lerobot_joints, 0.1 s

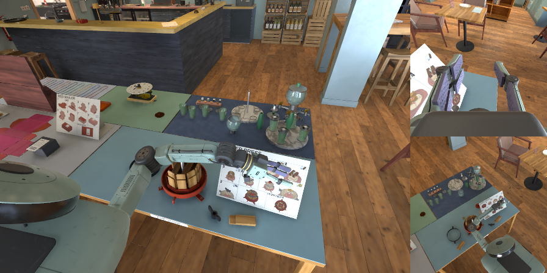R joints -1 99 71 98 -85 -41 -25, 557 -597 319, 3 -93 -38, -99 -7 11, 56. Torso joints 608. Base. Camera -30 -437 952, 76 19 -62, 21 -98 -4
{"j1.pos": -0.9, "j2.pos": 99.4, "j3.pos": 70.7, "j4.pos": 97.9, "j5.pos": -85.2, "j6.pos": -41.3, "j7.pos": -24.8, "grip.pos": 46, "t1.pos": 607.6, "forward.pos": 0.0, "left.pos": 0.0, "turn_left.pos": 0.0}

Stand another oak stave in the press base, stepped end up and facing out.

{"j1.pos": -7.1, "j2.pos": 100.6, "j3.pos": 79.0, "j4.pos": 105.8, "j5.pos": -91.5, "j6.pos": -52.4, "j7.pos": -20.8, "grip.pos": 46, "t1.pos": 608.2, "forward.pos": -0.1, "left.pos": 0.2, "turn_left.pos": 0.0}
